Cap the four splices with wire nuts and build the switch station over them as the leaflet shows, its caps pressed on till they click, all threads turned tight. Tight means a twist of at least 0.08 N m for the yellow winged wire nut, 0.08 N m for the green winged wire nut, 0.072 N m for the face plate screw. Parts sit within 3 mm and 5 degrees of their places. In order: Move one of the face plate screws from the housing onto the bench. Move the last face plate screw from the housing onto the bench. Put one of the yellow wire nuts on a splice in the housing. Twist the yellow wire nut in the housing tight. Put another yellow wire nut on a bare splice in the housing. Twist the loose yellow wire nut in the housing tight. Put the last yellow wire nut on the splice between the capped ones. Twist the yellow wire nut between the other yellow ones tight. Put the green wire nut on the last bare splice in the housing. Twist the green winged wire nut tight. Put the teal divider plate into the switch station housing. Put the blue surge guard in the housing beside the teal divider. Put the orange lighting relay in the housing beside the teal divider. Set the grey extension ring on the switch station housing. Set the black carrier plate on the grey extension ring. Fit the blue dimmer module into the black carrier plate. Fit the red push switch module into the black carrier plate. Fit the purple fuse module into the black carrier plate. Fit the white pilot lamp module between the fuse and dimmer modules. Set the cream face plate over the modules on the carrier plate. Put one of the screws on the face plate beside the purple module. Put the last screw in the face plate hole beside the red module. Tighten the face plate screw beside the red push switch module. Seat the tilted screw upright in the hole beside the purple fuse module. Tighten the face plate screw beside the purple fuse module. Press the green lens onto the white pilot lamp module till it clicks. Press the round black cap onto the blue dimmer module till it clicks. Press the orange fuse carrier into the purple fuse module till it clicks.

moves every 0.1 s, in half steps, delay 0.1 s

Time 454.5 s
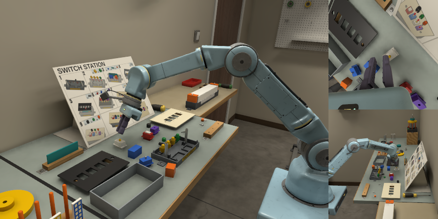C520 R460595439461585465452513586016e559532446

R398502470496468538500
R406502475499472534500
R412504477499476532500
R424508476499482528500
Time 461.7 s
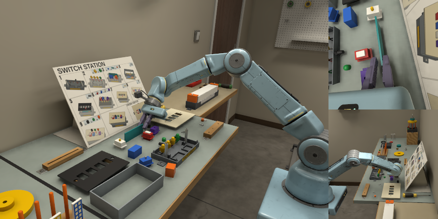C520 R482604473461566436415501553013e574537485

hold
R498500502
R494500503
R494500501506500497500
R494500495515500491500
R493500489528500485500
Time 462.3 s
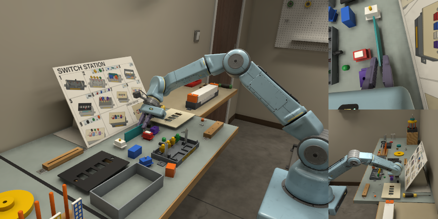C520 R481604473463571439415501553013e572537482

R489504487536500477500
R488504483545500472500
R488504483551500469500
R488504481553500467500
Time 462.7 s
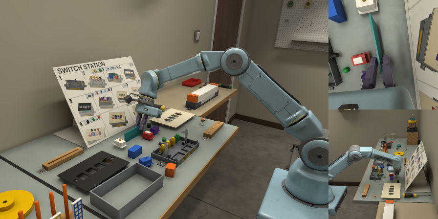C520 R478605469480592466415501552013e564534466

R488504481551500469500
R488506483543500472500
R489504485532500479500
R493504489519500488500
